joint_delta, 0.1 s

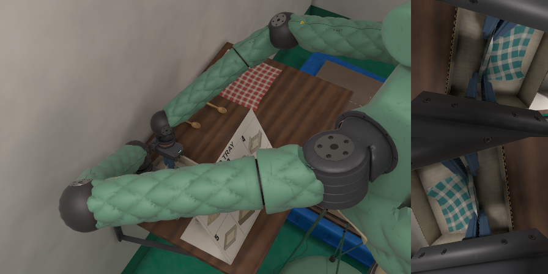R joints 69 -3 -114 66 93 -59 -35, 667 265 25, -21 10 -97, 95 26 -18, 3. L joints 75 53 -121 95 89 -47 -33, 643 353 26, -14 -16 -98, -95 -26 18, 10. Torso joints 935. Base. Camera -150 799 1534, 45 -39 -81, -66 -75 -1

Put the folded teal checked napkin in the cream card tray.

R501500498501496502504517 L500500501499502500498512 B500500500
